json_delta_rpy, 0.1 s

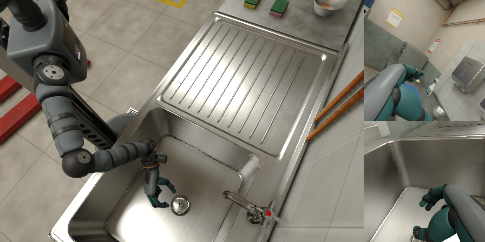R 298 -552 202, 47 -48 -74, -71 -71 1, 40, tips 15 19 124, 24 74 125, 6 74 125, -10 40 66, -21 39 59. L 432 241 699, 88 -44 -16, -47 -84 -28, 96, tips 15 12 123, 21 -106 124, 4 -106 125, -13 -107 122, -28 -104 102. Camera 403 -682 1107, 2 43 -90, 97 -24 -9

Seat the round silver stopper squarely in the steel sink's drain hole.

{"right": {"position": {"x": -2.0, "y": 2.2, "z": 19.6}, "rotation": {"roll": -1.1, "pitch": -1.2, "yaw": -1.9}}}
